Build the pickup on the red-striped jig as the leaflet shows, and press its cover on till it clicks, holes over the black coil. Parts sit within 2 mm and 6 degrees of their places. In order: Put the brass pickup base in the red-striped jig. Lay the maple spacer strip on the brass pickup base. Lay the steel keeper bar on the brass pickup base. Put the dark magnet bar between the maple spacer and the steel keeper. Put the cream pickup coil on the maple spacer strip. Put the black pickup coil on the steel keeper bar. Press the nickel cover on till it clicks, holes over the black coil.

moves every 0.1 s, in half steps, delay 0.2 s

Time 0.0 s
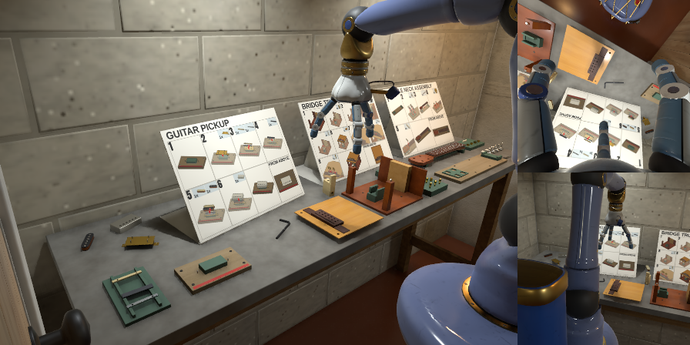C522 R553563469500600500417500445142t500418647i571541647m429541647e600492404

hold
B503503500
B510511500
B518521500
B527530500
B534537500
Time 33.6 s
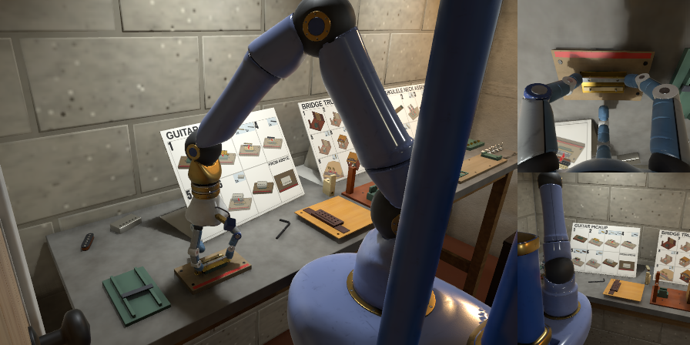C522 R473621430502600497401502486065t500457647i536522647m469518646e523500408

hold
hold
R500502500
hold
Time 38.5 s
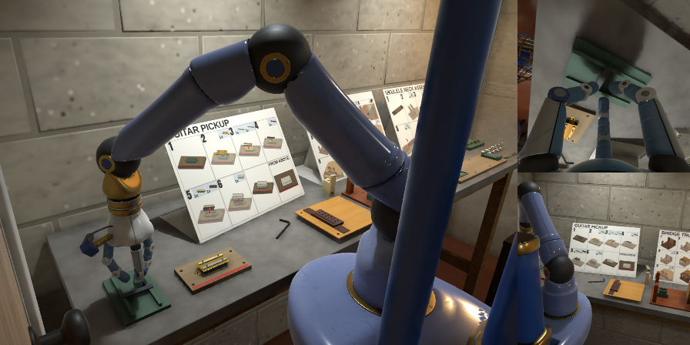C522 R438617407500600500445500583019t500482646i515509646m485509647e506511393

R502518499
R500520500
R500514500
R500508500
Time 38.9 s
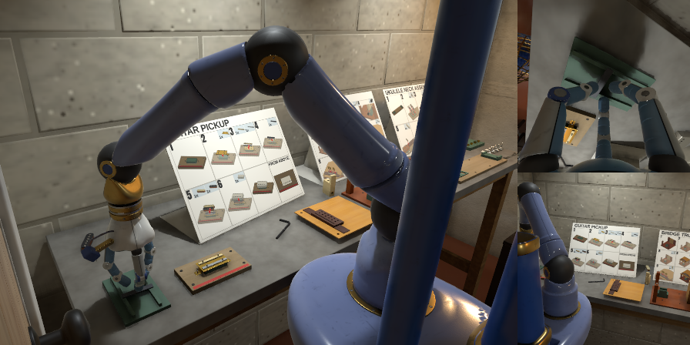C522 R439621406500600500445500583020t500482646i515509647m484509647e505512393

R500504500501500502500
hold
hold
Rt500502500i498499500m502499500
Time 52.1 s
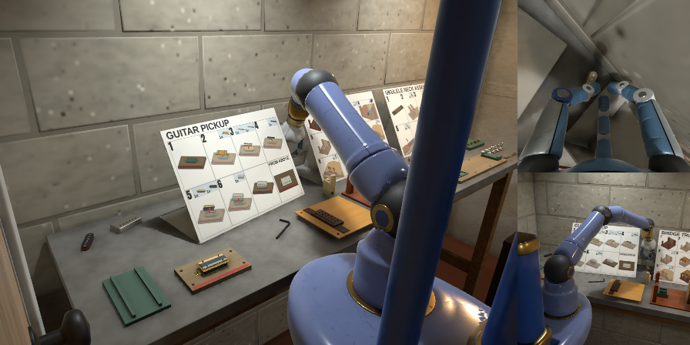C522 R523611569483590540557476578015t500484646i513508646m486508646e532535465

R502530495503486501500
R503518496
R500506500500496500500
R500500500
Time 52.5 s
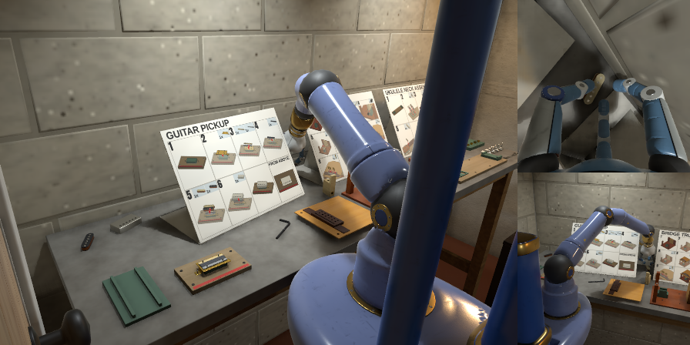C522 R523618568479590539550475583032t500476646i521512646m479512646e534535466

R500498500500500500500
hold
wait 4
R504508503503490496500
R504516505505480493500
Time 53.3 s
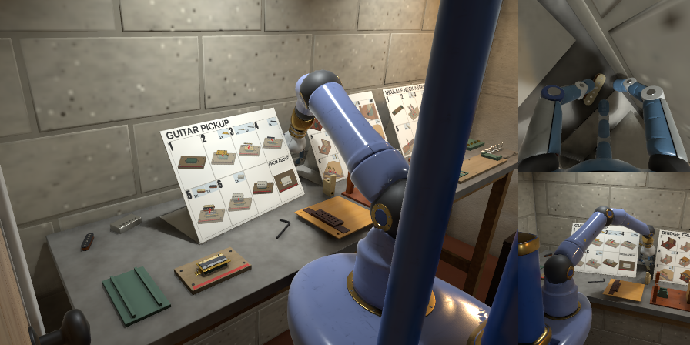C522 R523618568479590539550475583033t500476646i521512646m479512646e534535466

R504518505506480495500
R501518502504484498500
R502518499501490502500
R502518499501494502500
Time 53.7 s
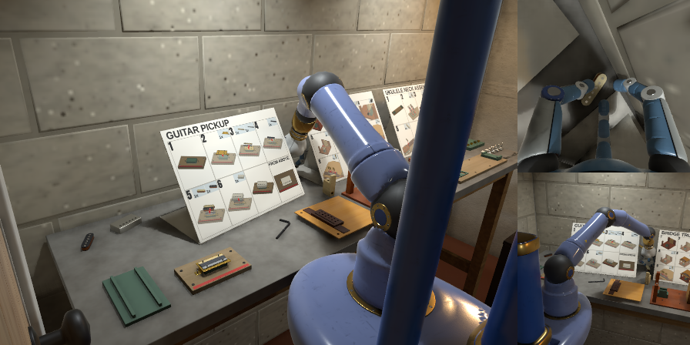C522 R524621568478589540540471587033t500476646i521512646m479512646e536536467

R500514500501496502500
R499508498
R500504500
hold
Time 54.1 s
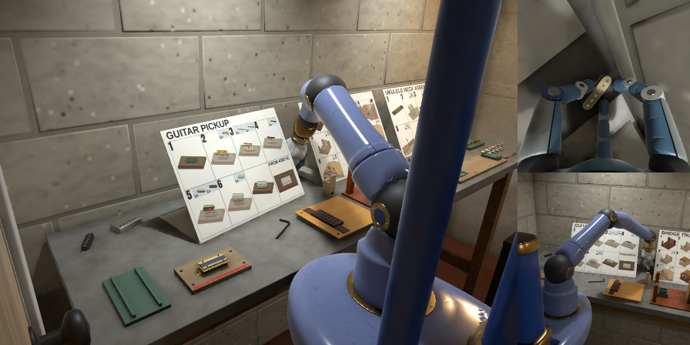C522 R524624568475589539535471589033t500476646i521512646m479512646e538538469

Rt500500501
Rt500501501i498499500m502499500
Rt500507500i493496500m506496500
Rt500504500i497498500m503498500
Rt500504499i495497498m504497498
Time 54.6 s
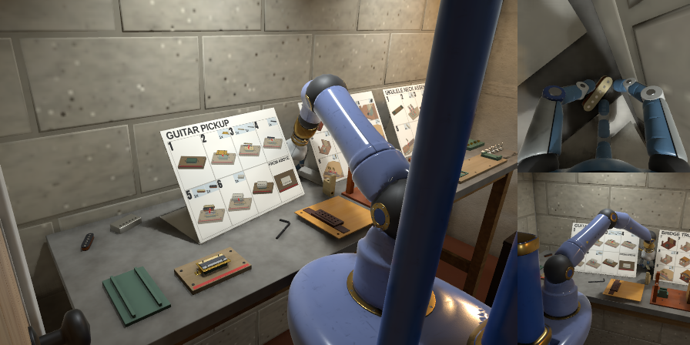C522 R524625568474589539535471589030t500477647i520512646m480512646e538538469

Rt500503499i496498498m504498498
hold
hold
Rm502498500
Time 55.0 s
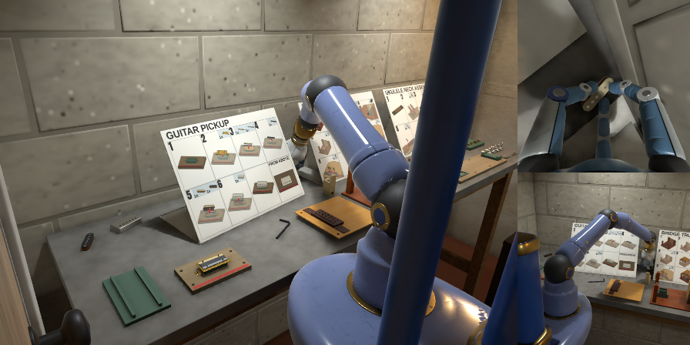C522 R524625568474589539535471589020t500482646i514508645m484510645e538538469

hold
hold
Rm501499499
Rt500500499m500500499
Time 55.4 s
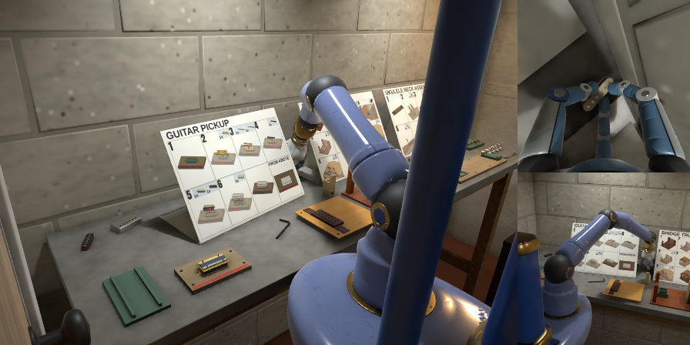C522 R524625568475589539535471589018t500482646i513508645m485510646e538538469

Rt500499500i501501500m499501500
Rt500498500i502501500m498501500
Rt500497500i503502500m498501500
Rt500498500i502501500
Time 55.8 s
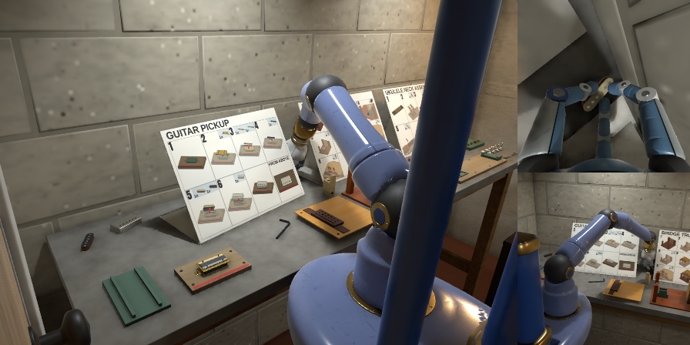C522 R524625568475589539535471589020t500481646i514508645m484511646e538538469

Rt500498500i503501501
Rt500498501i503502502m498500501
R500500500497504504500
R501502502495514507500
R502502504495516507500t500504500i497498500m504497500
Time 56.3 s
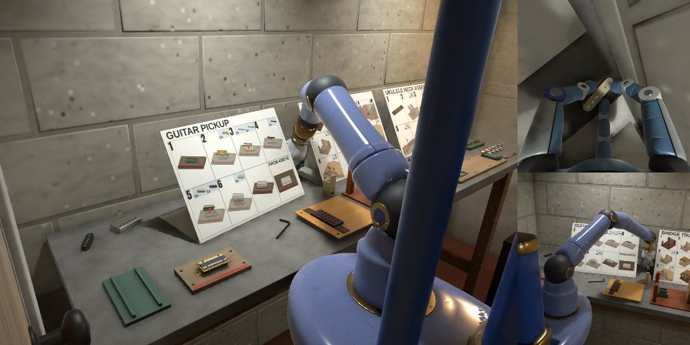C522 R524625568474589539535471589026t500479646i518510646m481511646e538538469

R501502502i496497500
Rt500505500m504497500
Rt500499500i496498500m500499500
Rt500501499i498499499m503498498
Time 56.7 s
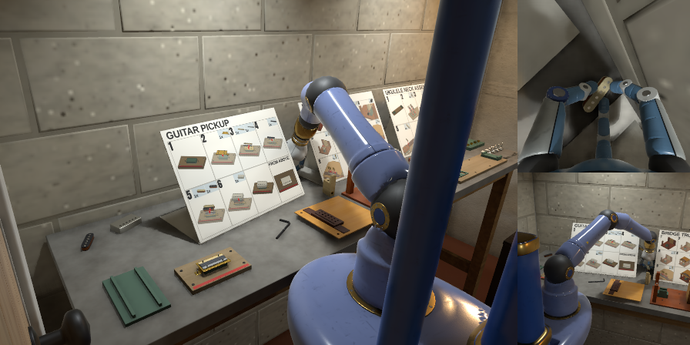C522 R524625569474589538543475587021t500481646i516509647m483510647e538539469

Rt500504498i496498498m506496497
hold
hold
R497488499499504498500i498499499
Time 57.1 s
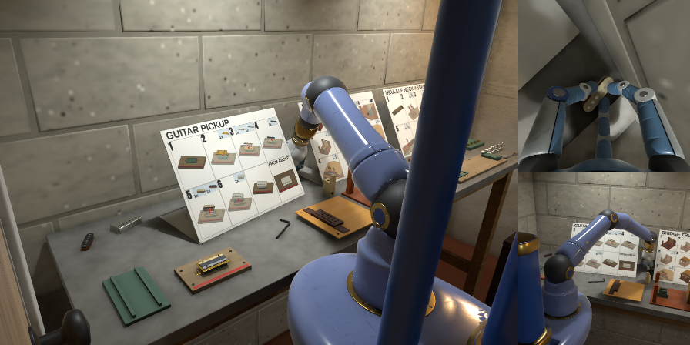C522 R524625569474589538543475587017t500482646i512507645m485509646e538539469

R494478496499506498500
R494466496498508496500m503496498
R495462498497510495500
R497474499
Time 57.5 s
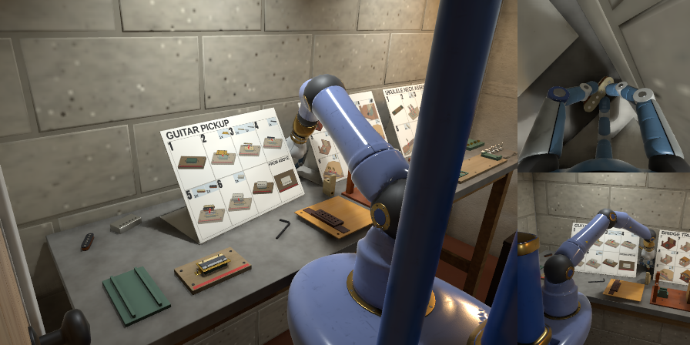C522 R523623568476589538545475586015t500482646i510506644m486510646e537538469

hold
hold
hold
R498486501499504498500
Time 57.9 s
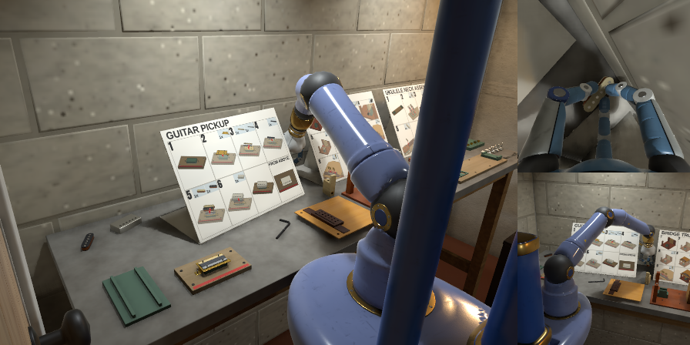C522 R523618568479590538548475584015t500482646i510506644m486510646e534536467

R498472501499508498500t500504499m503495499
R498464501498508496500
R501462502498508496500
R502462504499508498500
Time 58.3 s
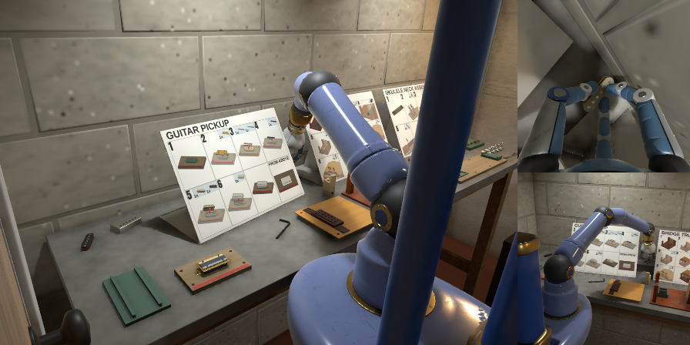C522 R523614568482590539551475583015t500482646i510506644m485509646e534536466

R501462502499508498500
R502462499498512501500
R501462497496514502500
R504464494495518504500
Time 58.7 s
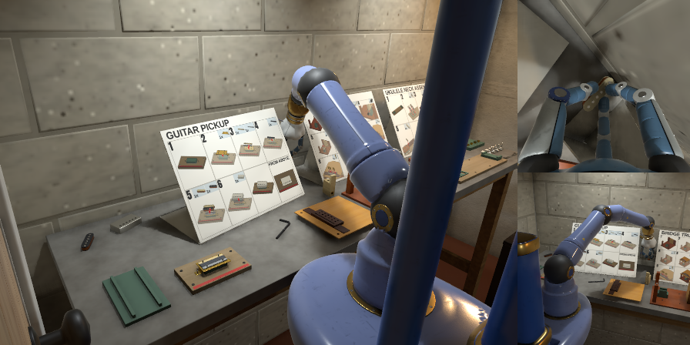C522 R523606569485591539555475579015t500482646i510506644m485509647e532534465

R506468490495524509500
R510470489494528512500
R514474487493528512500
R515476486492524511500
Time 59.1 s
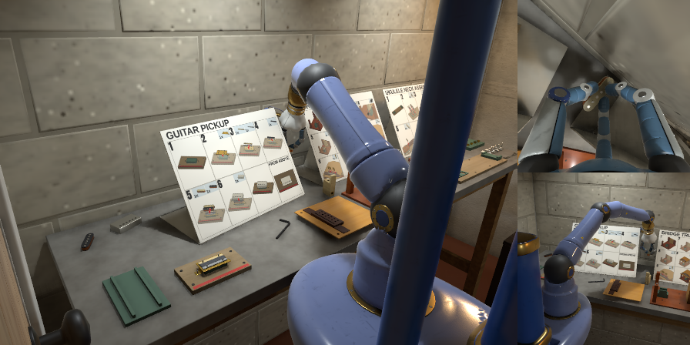C522 R524599567487591538568480570015t500482646i510506644m485509647e532531463

R520476486494520510500
R523478483495510507500
R522478481495504504500e506482490
R520478477496498502500e505478487
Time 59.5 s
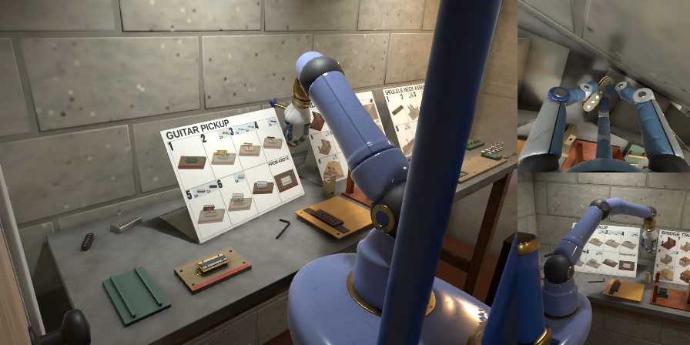C522 R528594564486592536580490559015t500482646i510506644m485509647e533528461

R519478471496494502500e507472481
R519478465498492501500
R516478459498492501500
R517478452500492500500
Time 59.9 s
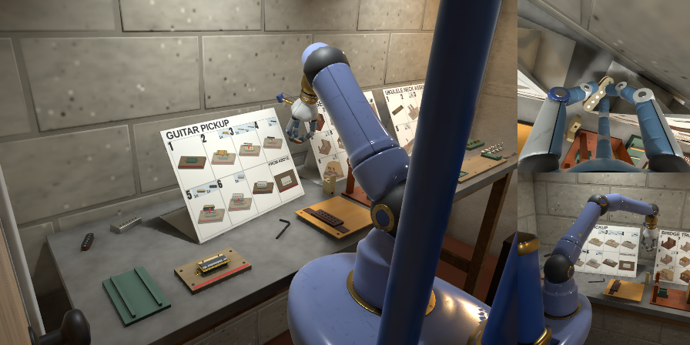C522 R532589558483593534579492561015t500482646i510506644m485509647e535522458

R518478445500492500500
R513480434500490500500
R507484426499488498500
R498490412499482498500
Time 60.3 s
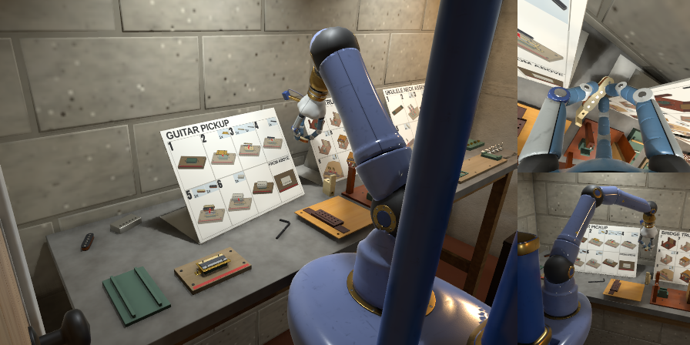C522 R536585547480592534575492565015t500482646i510506644m485509647e536513449

R489494403499474498500
R477500400502470499500
R465506404502466499500
R457510410501464497500
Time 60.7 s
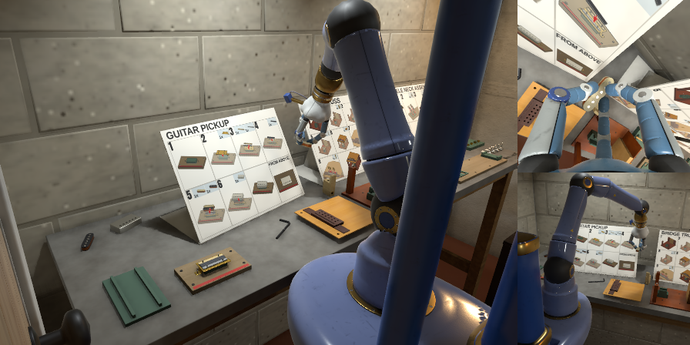C522 R534583528476592531565491576015t500482646i510506644m485509647e540501434

R453514416499464498500
R451516421500464500500
R453514425502464499500
R454514427502462499500m504495497
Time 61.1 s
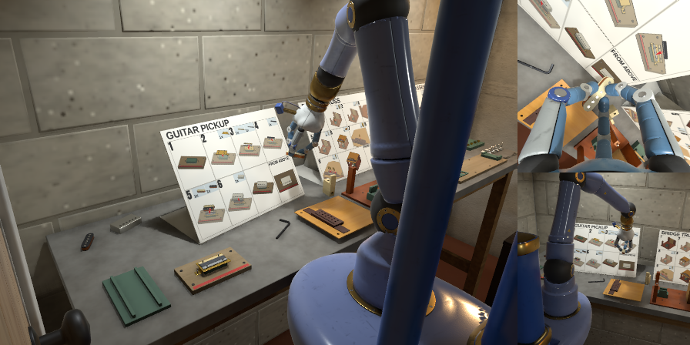C522 R525586509469592526543489590015t500482646i510506644m485509647e547494420

R455514428500462500500
R457514432500464500500
R457512434503464501500
R457514434503464501500
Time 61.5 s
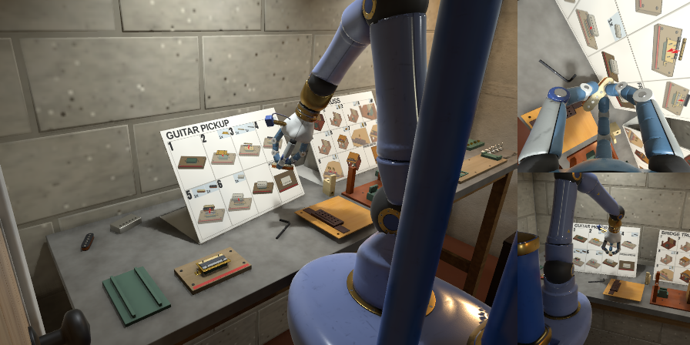C522 R514589493463591519517487598015t500482646i510506644m485509646e551492413

R457514434501464502500
R457514434501464502500
R457512432501464502500
R456514430501464502500
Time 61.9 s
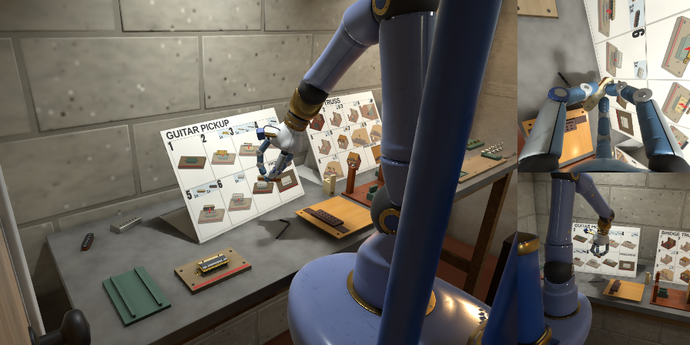C522 R505592479459591510490485598015t500482646i510506644m485509646e554490409

R456514430501462502500
R456514430502462504500
R454514427502464504500
R452516423501464502500
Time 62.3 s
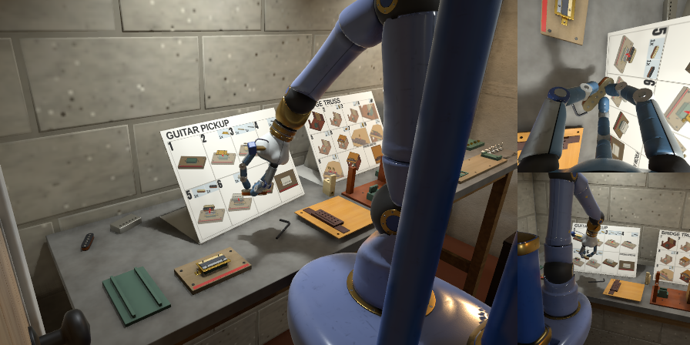C522 R495595464457590500464483592015t500482646i510506644m485509646e554490407

R449516420501464502500
R448518419500466504500
R448522419500466504500
R450536422499470503500
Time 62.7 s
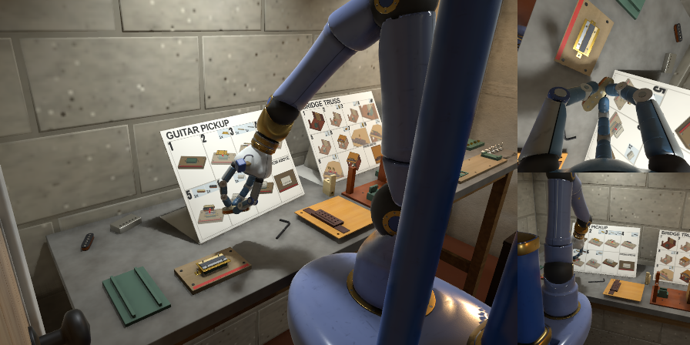C522 R484599447457590490442481579015t500482646i510506644m485509646e552490406

R456548430499474503500e448512507
R470554452499480503500
R484554476501488502500
R495540494501494502500
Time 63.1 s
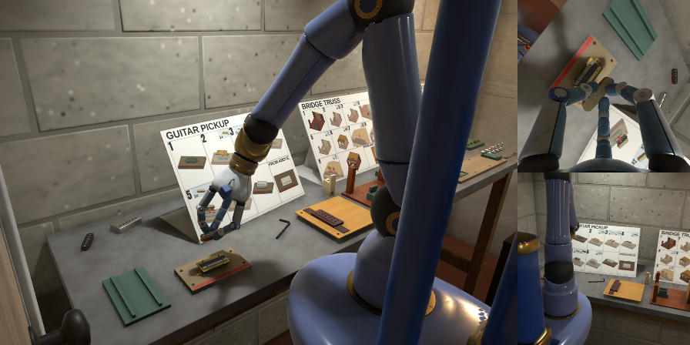C522 R473608431458589481426480565015t500482646i510506644m485509646e544492407

R499524498
R502510499
Rt500504498m503495498
hold
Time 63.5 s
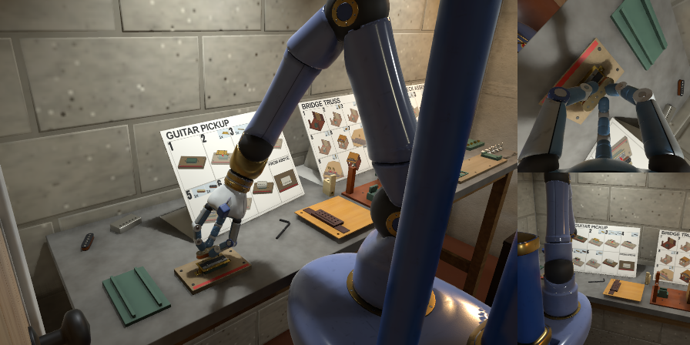C522 R472615429459589479424479561015t500482646i510506644m485509646e536495410

hold
hold
hold
hold
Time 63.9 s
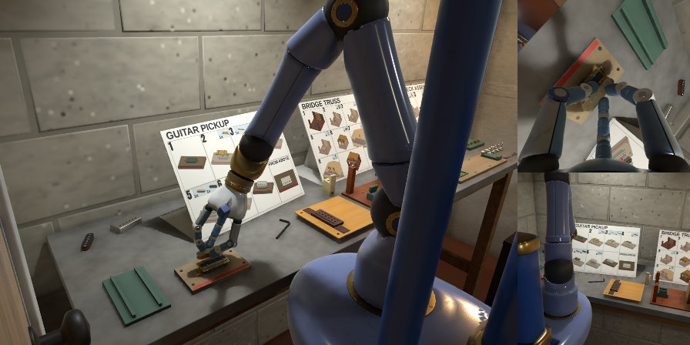C522 R472615429458589480424479561015t500482646i510506644m484509646e536495411

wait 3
R499502498503494501500
R501504497506486504500
R502506499
R502504499503496501500
R499504498
